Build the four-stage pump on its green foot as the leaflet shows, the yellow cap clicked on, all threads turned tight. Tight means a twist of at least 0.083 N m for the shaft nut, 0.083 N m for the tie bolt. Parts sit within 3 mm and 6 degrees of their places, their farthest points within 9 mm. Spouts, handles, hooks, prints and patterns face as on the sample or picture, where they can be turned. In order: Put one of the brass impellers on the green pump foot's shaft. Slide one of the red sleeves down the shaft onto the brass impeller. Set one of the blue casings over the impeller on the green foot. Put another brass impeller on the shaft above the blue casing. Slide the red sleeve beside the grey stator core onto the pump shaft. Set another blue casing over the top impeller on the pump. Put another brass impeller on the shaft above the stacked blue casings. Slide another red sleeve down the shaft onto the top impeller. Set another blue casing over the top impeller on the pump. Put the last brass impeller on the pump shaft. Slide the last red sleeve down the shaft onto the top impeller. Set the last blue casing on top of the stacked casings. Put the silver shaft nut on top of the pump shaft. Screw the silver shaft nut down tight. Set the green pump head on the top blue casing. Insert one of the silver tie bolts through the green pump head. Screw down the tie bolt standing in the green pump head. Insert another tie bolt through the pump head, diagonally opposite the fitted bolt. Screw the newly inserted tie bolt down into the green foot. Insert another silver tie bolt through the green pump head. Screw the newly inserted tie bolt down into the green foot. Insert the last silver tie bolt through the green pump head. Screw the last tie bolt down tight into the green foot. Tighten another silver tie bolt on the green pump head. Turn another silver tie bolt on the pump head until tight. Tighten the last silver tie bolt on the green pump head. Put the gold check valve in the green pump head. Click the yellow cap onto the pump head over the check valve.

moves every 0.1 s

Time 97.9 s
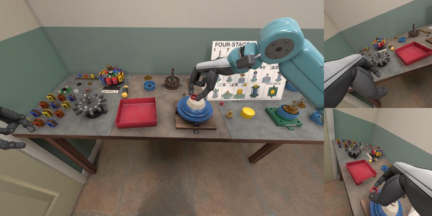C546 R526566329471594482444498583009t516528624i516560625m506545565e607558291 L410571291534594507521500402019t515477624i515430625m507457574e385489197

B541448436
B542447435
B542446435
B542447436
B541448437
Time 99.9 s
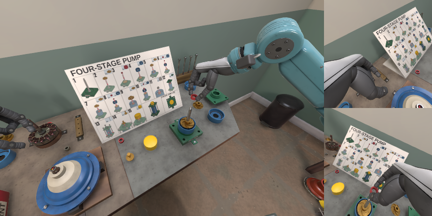C546 R526566329470594482444498583010t516528624i516560625m506545565e611558291 L410570291534594507521500402019t515477624i515430625m507457574e387489202

R500507501
R500515502
R500519502
R500519502
R500516501
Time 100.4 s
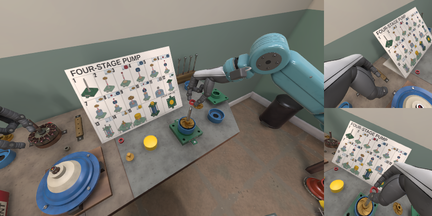C546 R526573330470594482444498583010t516528624i516560625m506545565e612561289 L410570291534594507521500402019t515477624i515430625m507457574e387489202

R500511500
R500506500
R500502500
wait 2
R500501500501500500500
R500502500
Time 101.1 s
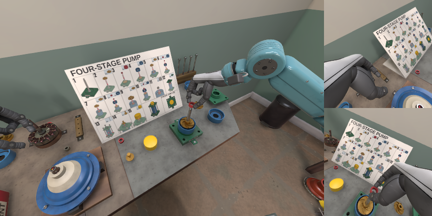C546 R526576330470594483444498583010t516528624i516560625m506545565e613562288 L410570291534594507521500402019t515477624i515430625m507457574e387489202

R500505500
R500508500
R500511500
R500513500
R500517500
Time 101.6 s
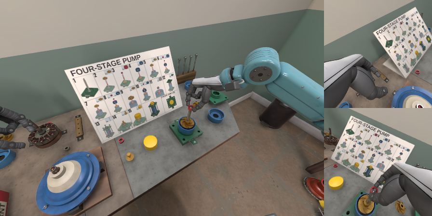C546 R526580330470594483444497583010t516528624i516560625m506545565e614563287 L410570291534594507521500402019t515477624i515430625m507457574e387489202

R500520500
R500521500
R500520500
R500518500
R500516500
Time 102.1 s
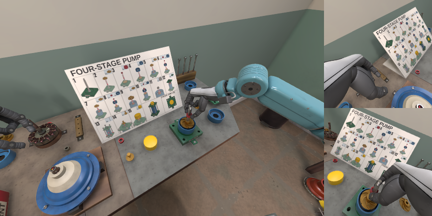C546 R526591330470594483444497583010t515528624i516560625m506545565e615566284 L410570291534594507521500402019t515477624i515430625m507457574e387489202

R500514500
R500512500
R500511500
R500509500
hold
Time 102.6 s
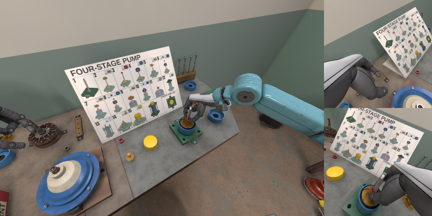C546 R526597330470594483444497583010t515528624i516560625m506545565e615568282 L410570291534594507521500402019t515477624i515430625m507457574e387489202

hold
hold
Rt500503499i501497499
Rt501500500i500499500
Rt500499500i500501500
Rt500498500i500502500
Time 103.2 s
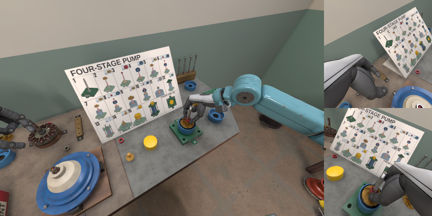C546 R526597330470594483444497583011t516527624i516561625m506545565e615569282 L410570291534594507521500402019t515477624i515430625m507457574e387489202

Rt500498500i500502500
Rt500497500i500503500
Rt500495500i500508500m500499503
Rt499497500i499507500m500498504
Ri499506500m500500503
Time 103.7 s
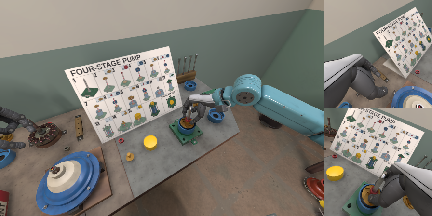C546 R526597330470594483444497583019t515522624i516568625m506544567e615569282 L410570291534594507521500402019t515477624i515430625m507457574e387489202

Rm500500506
R502496501
R505487503m500500505
R512480507t500501500
R521476511
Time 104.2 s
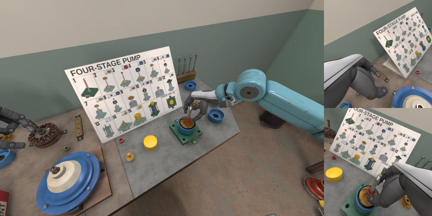C546 R528593332470594483444497583020t515522624i515571625m506544574e616566282 L410570291534594507521500402019t515477624i515430625m507457574e387489202

R531484516500501500500t500495500i500506500
R539500519500502500500t500489500i500511500
R544514521499502500500t500483500i500516500
R546519522499502500500t500481500i500518500
R544520521499503499500t500481500i500518500
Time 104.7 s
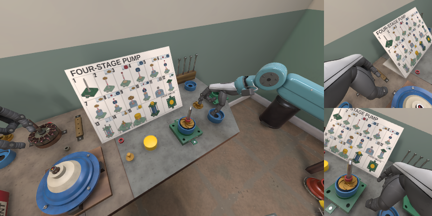C546 R548593342470594483446498584043t515508624i515587626m506544574e623560276 L410570291534594507521500402019t515477624i515430625m507457574e387489202

R541519519t500485500i500514500
R536516517500502499500
R532514515500502499500
R527513512
R522511510499501500500
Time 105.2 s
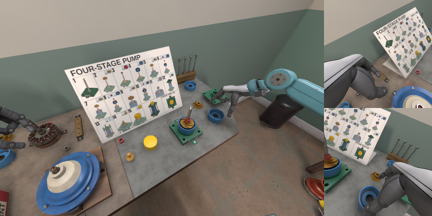C546 R566601351470594484449499586064t515493624i515599626m506544574e624560273 L410570291534594507521500402019t515477624i515430625m507457574e387489202

R514507507
R507503503
hold
hold
hold
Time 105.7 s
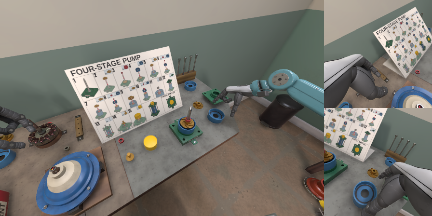C546 R570603352470594483450500587064t515493624i515599626m506544574e624561274 L410570291534594507521500402019t515477624i515430625m507457574e387489202

R497506499
R494511498
R492515496
R492515496
R493514496e500501499
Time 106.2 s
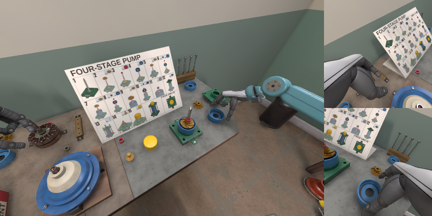C546 R567609351470594483450500587064t515493624i515599626m506544574e623563273 L410570291534594507521500402019t515477624i515430625m507457574e387489202

R494512497
R496509498
R497507498
R498504499
hold
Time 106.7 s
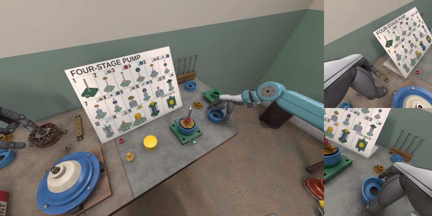C546 R565613350470594483450500587064t515493624i515599626m506544574e623563273 L410571291534594507521500402019t515477624i515430625m507457574e387489202

hold
Rt500502500i500501500
Rt500504500i500498500
Rt500504500
Rt500504500
Rt500504500i500497500
Rt500504500
Rt500504500
